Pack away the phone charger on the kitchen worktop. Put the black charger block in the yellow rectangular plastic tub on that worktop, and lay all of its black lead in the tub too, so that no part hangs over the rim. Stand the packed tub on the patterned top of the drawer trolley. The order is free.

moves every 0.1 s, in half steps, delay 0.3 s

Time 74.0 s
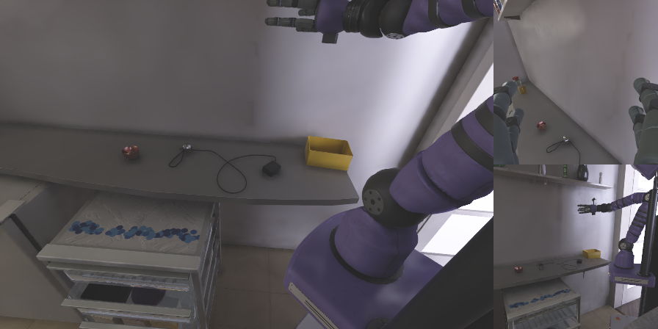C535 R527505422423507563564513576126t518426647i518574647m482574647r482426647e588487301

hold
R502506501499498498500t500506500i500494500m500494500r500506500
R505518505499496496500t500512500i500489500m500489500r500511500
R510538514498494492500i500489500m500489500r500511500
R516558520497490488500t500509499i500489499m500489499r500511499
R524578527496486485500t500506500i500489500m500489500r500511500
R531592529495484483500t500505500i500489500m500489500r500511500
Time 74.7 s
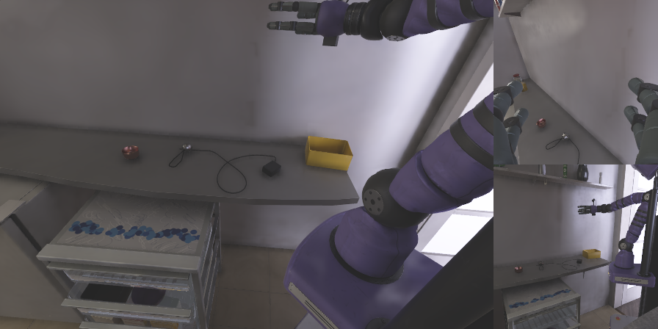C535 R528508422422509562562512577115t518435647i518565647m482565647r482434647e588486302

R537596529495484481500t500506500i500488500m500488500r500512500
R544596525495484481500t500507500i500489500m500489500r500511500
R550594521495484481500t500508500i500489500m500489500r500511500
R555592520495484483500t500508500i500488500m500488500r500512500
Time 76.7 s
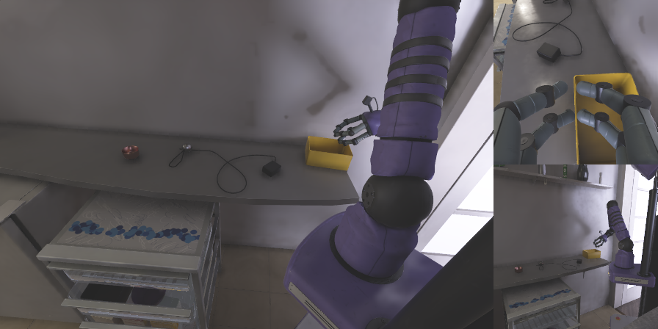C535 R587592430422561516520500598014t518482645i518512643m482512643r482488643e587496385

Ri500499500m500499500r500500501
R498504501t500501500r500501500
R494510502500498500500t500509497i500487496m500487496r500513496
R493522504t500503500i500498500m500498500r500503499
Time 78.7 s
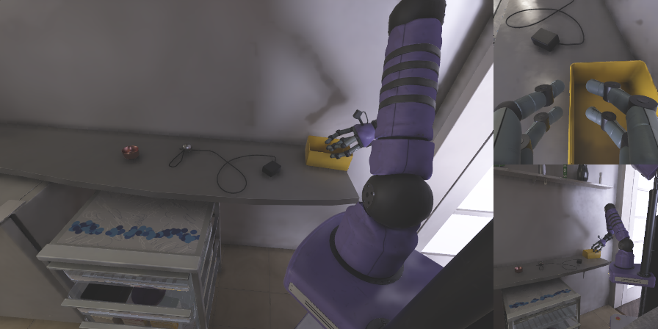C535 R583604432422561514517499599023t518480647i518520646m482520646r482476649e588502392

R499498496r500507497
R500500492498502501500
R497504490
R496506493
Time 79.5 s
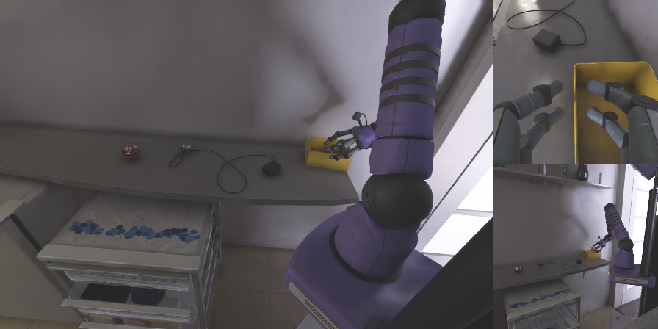C535 R582605430422560514518500598027t518478647i518522646m482522646r482478646e588502392

R496510501
R496510499
R496510499
R496510501
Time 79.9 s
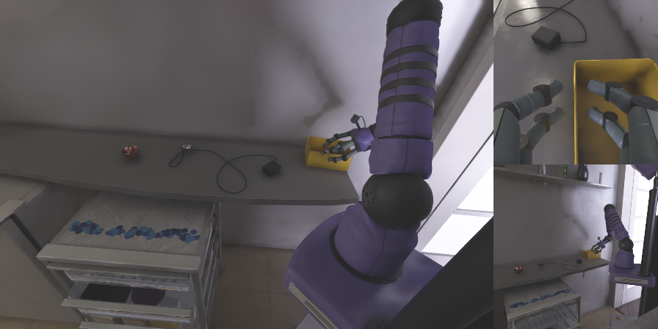C535 R582608430422560514518500598028t518478647i518522646m482522646r482478646e589503394

R496510501
R496510501
R496510501
R498510499
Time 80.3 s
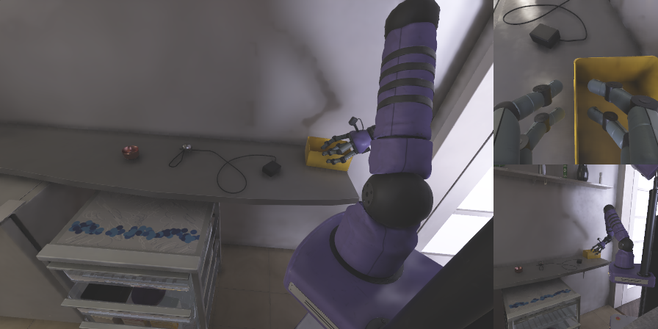C535 R581610430422561514518500598028t518478647i518522646m482522646r482478646e589504395

R498512499
R496512501
R496510501
R496510501
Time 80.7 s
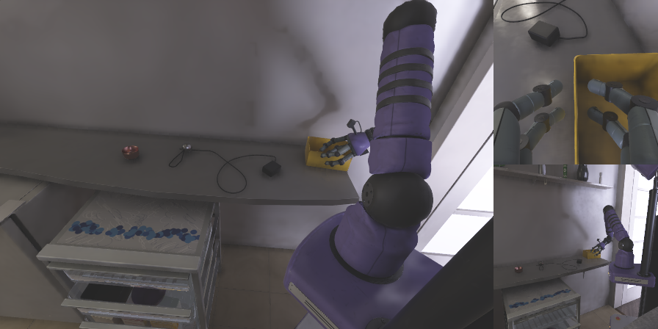C535 R580612430422560514518500598028t518478647i518522646m482522646r482478646e589506396

hold
R500502500
hold
Rt500505500i500496500m500495500r500505500
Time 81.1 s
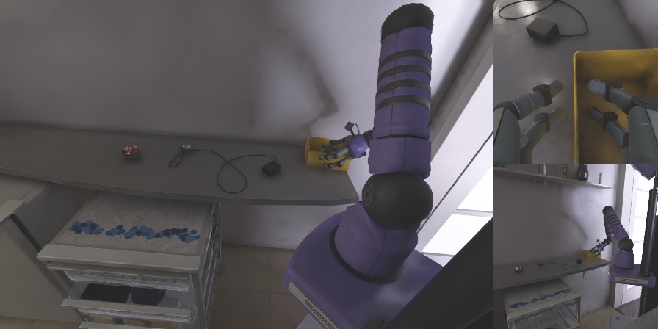C535 R579615431422560514518500598028t518478647i518522646m482522646r482478646e589507398

R500500500
Rt500505500
Rt500505500i500496500m500495500r500505500
Rt500505500i500496500m500495500r500505500
Rt500505500i500496500r500505500
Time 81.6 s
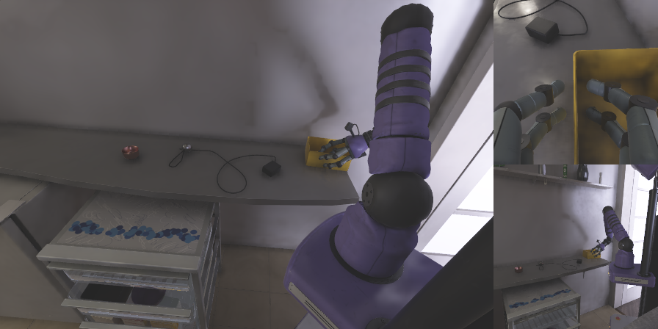C535 R579615431422561514518500598024t518481647i518520646m482520646r482480646e589507398

Rt500505500i500496500m500495500r500505500
Rt500505500i500496500m500495500r500505500
Rt500505500i500496500m500495500r500505500
Rt500505500i500496500m500495500r500505500
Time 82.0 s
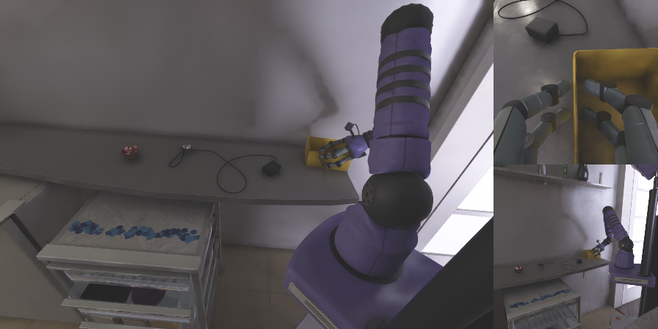C535 R579615431422561514518500598012t518488647i518515646m482513646r482486647e589507398

Rt500502500i500496500m500495500r500505500
Rt500499500i500496501m500500499r500504500
Rt500502499i500499500m500498499r500501499
Rt500515493i500483491m500480490r500519490
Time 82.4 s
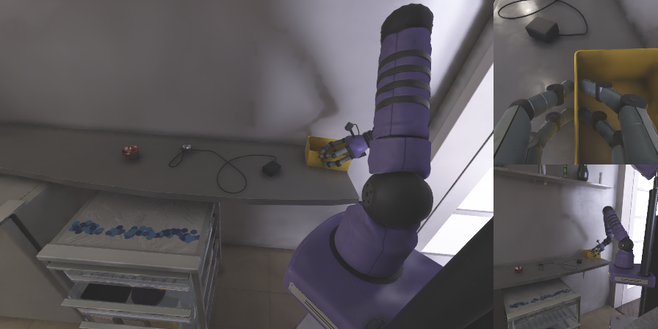C535 R579615431422561514518500598002t518493647i518511646m482509647r482492647e589507398

Rt500525485i500468479m500465478r500534477
Rt500531479i500460469m500457467r500542467
Rr500540468
Rt500529480i500461471m500458468
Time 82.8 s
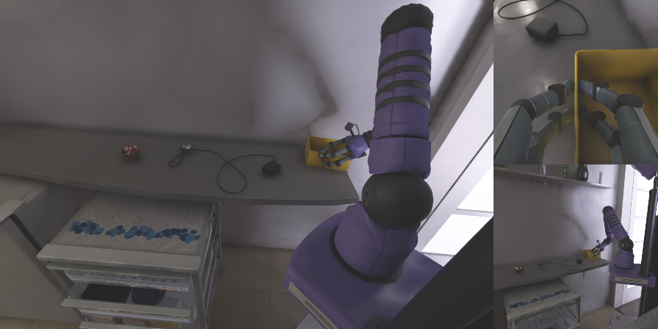C535 R579615431422561514518500598000t518494646i518508646m482508647r482494646e589507398

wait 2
R498492499
R493482498
R487468497e480476481
R476458496e474468472
R455456494
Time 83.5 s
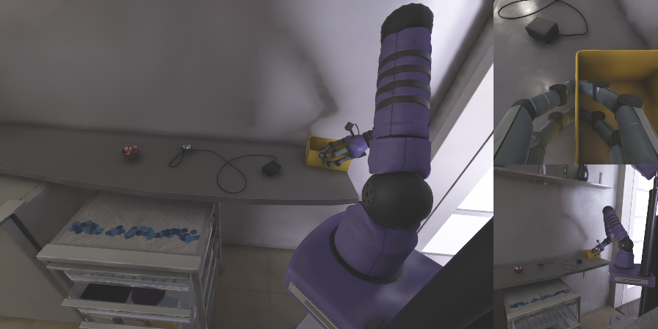C535 R579614431422561514518500598000t518496646i518508645m482507646r482495646e589507398

R437462491
R416472490500498500500
R402484492
R393494490500498500500
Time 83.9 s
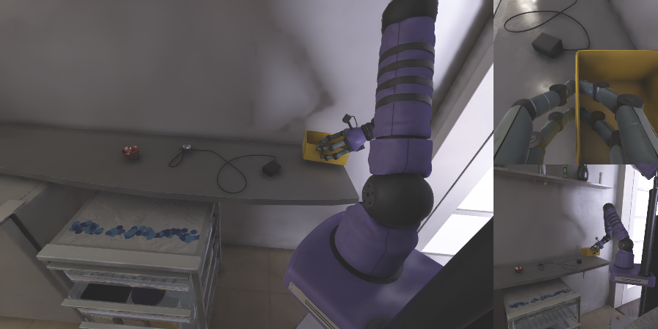C535 R573606430422561514518500598000t518496646i518508645m482507646r482495646e584500392

R393498488500496500500
R392498485
R393498482502498499500
R394500476502498499500
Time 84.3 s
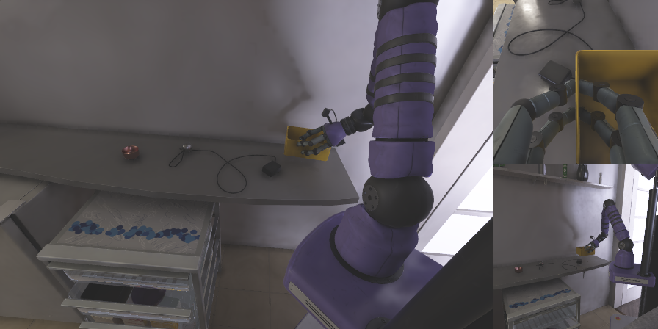C535 R552602428422561513516501599000t518496646i518508645m482507646r482495646e575494383

R395500473500498500500
R395498467500498500500
R398498462500498500500
R401500457500498500500
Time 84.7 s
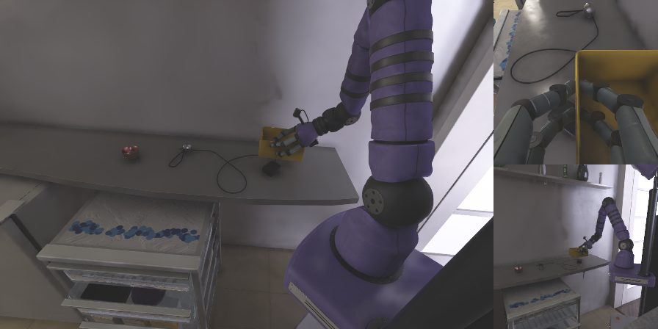C535 R528602424422561511514500599000t518496645i518508645m482507646r482495646e567491378

R402500455501496502500
R403498450
R404498448502498499500
R407498443502498499500
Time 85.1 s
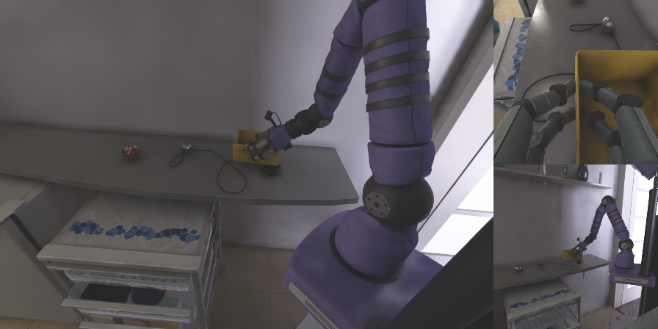C535 R506603416422561510513501599000t518496645i518508645m482507646r482495646e559490372

R409500436500498500500
R415502432500498500500t500528481m500458467r500540470
R420502429500496500500
R423502424
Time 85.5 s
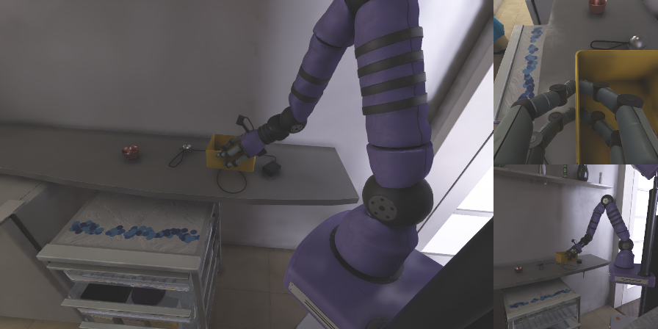C535 R484603404421561508511500599000t518496645i518508645m482507646r482495646e552490367

R425502419501498502500
R429502416
R431502417500498500500
R431504416
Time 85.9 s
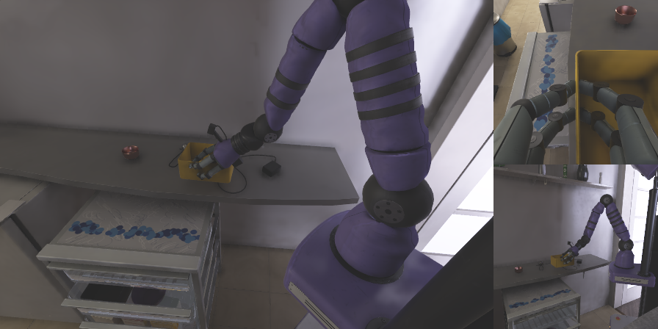C535 R466603388421561506508501600000t518496646i518508645m482507646r482495646e544490361

R433508415500498500500
R441518423e448520446
R451532435502498499500e439528436
R464548454e433538440
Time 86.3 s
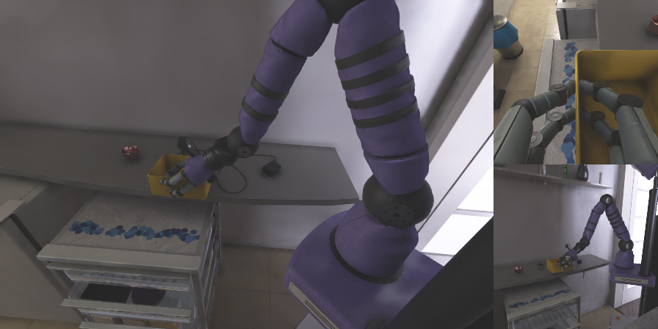C535 R450604370421561505507501600000t518496646i518508645m482507646r482495646e535492352

R478562473e430548449
R490572488e431556461
R496576495e434562473
R500576500e436566472
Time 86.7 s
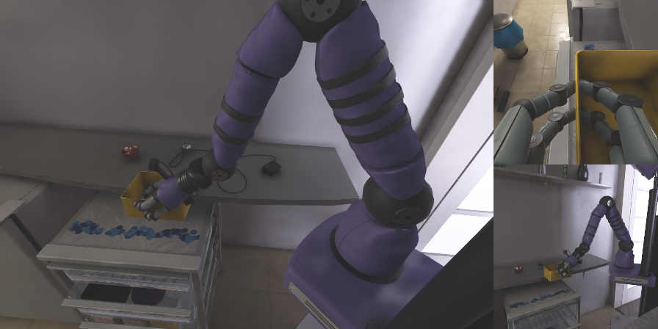C535 R439611355421561504506500600000t518496646i518508645m482507646r482495646e522498339

R502572499e442568464
R501562498500498500500e451566460
R502550499i500461472m500458466e461558459
R501536502e473546464
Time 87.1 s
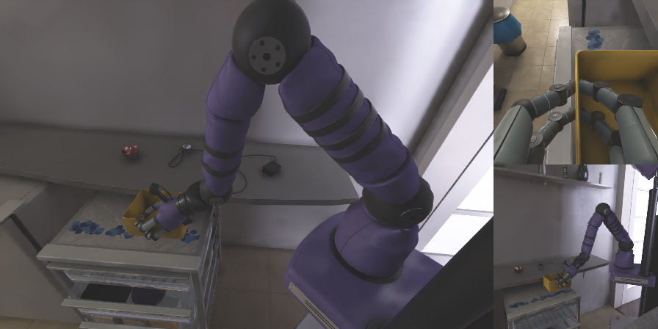C535 R438628354421561504506500600000t518496646i518508645m482507646r482495646e507511332

R500524500e484534471
R500514500e490522480
R502508499e494514487
hold
